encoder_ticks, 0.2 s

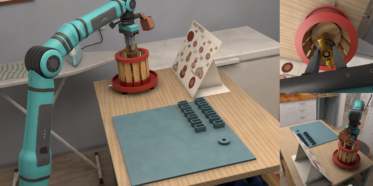R joints -47 15 68 0 96 15, 569 541 219, -1 0 -100, -53 85 0, 31. Base. Camera 486 -1265 820, 5 90 -43, 99 -11 -11
1516,2222,2826,2050,3145,2214,31,0,0,2048

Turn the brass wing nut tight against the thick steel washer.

1516,2223,2826,2046,3144,2373,0,0,0,2048
